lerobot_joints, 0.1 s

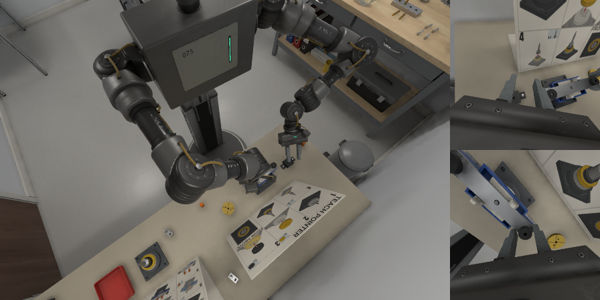R joints 87 -1 -125 91 -55 -3 -64, 462 -39 931, 0 0 -100, 91 -42 0, 33. L joints 64 47 -114 125 3 -62 -91, 476 186 977, 67 -24 -70, -34 -94 0, 35. Torso joints 902. Base. Camera 617 -207 1837, -36 17 -92, 52 86 -4
{"right_j1.pos": 87.3, "right_j2.pos": -0.7, "right_j3.pos": -125.1, "right_j4.pos": 90.8, "right_j5.pos": -54.7, "right_j6.pos": -3.2, "right_j7.pos": -64.0, "right_grip.pos": 30, "left_j1.pos": 63.8, "left_j2.pos": 47.1, "left_j3.pos": -113.7, "left_j4.pos": 125.4, "left_j5.pos": 2.9, "left_j6.pos": -61.7, "left_j7.pos": -90.9, "left_grip.pos": 32, "t1.pos": 901.7, "forward.pos": 0.0, "left.pos": 0.0, "turn_left.pos": 0.0}

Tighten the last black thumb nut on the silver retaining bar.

{"right_j1.pos": 87.7, "right_j2.pos": -0.9, "right_j3.pos": -125.7, "right_j4.pos": 90.8, "right_j5.pos": -54.2, "right_j6.pos": -2.7, "right_j7.pos": -94.2, "right_grip.pos": 30, "left_j1.pos": 63.9, "left_j2.pos": 47.1, "left_j3.pos": -113.6, "left_j4.pos": 125.5, "left_j5.pos": 2.6, "left_j6.pos": -61.7, "left_j7.pos": -90.7, "left_grip.pos": 32, "t1.pos": 900.9, "forward.pos": -0.1, "left.pos": 0.0, "turn_left.pos": 0.0}
